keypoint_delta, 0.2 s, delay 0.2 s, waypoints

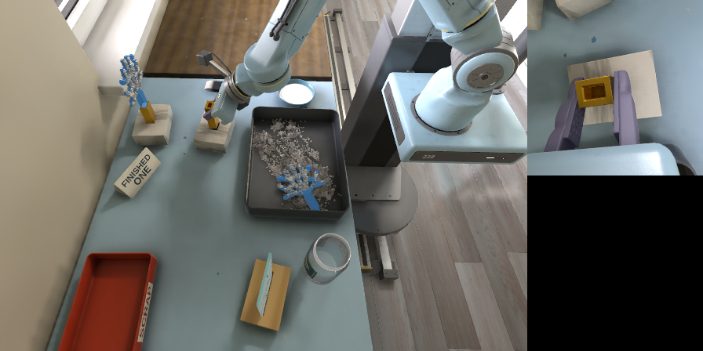R -121 517 504, -70 71 12, 17 0 98, 26. Base. Camera 614, 1 86 51, 100 -1 0

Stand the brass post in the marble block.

R500508500505500525496500475 B499500500
